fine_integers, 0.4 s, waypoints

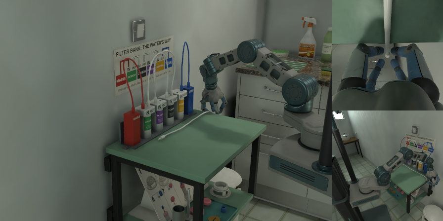R 717 -129 -16, 11 -34 -93, 86 -44 26, 32, tips 0 -26 157, 25 0 158, 0 25 158, -25 0 158. Camera -654 1367 719, 72 -61 -34, -65 -76 1
71705,-12917,-1624,23988,14125,-1174,3193,0,-2590,15740,2508,0,15759,0,2503,15768,-2504,0,15751

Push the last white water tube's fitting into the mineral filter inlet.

71825,-13157,-1937,23963,14392,-1781,3159,0,-2562,15818,2535,0,15756,0,2514,15764,-2515,0,15747
